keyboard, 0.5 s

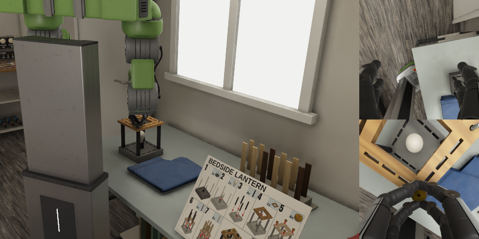R -180 618 1621, 0 100 0, 99 0 -13, 0, tips 19 -4 146, 18 3 146, -18 3 146, -18 -2 146. L -573 485 1776, 1 100 0, 87 0 49, 126, tips 18 74 147, 18 -74 147, -18 -74 147, -18 74 147. Base. Camera 826, 1 34 94, 100 -4 0

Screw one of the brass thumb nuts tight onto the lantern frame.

R> e59 ring 0 2 0
